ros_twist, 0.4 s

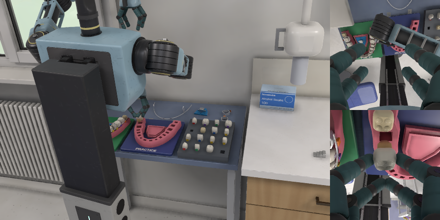R 339 44 94, -43 -13 -89, 28 -96 1, 23, tips 18 -20 130, 19 20 131, -19 6 128, -19 -6 128. L 432 63 480, 0 0 -100, 0 -100 0, 50, tips 19 33 131, 19 -33 131, -19 -33 131, -19 33 131. Base. Camera -851 -679 913, 78 38 -50, 40 -91 -8

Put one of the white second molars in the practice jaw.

right_twist: {linear: {x: 0.001, y: -0.004, z: -0.002}, angular: {x: 0.00, y: 0.00, z: 0.00}}
right_gripper: {position: 0.008}
right_thumb: {thumb_x: 0.000, thumb_y: 0.000, thumb_z: 0.000}
right_index: {index_x: 0.000, index_y: 0.000, index_z: 0.000}
right_middle: {middle_x: 0.000, middle_y: 0.000, middle_z: 0.000}
right_ring: {ring_x: 0.000, ring_y: 0.000, ring_z: 0.000}
left_twist: {linear: {x: 0.000, y: -0.001, z: 0.000}, angular: {x: 0.00, y: 0.00, z: 0.00}}
left_gripper: {position: 0.050}
left_thumb: {thumb_x: 0.000, thumb_y: 0.000, thumb_z: 0.000}
left_index: {index_x: 0.000, index_y: 0.000, index_z: 0.000}
left_middle: {middle_x: 0.000, middle_y: 0.000, middle_z: 0.000}
left_ring: {ring_x: 0.000, ring_y: 0.000, ring_z: 0.000}
cmd_vel: {linear: {x: 0.000, y: 0.000}, angular: {z: 0.000}}
